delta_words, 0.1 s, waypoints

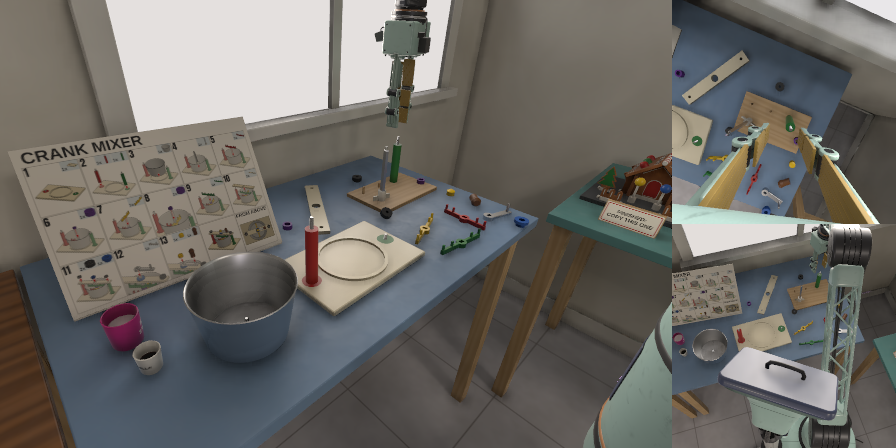R 186 268 1074, 0 100 -2, 54 1 84, 57. Base. Camera 488, 2 51 86, 100 -3 0

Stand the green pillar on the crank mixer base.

R right 5 down 19 away 14 tipaway 1 ccw 1 B500501500
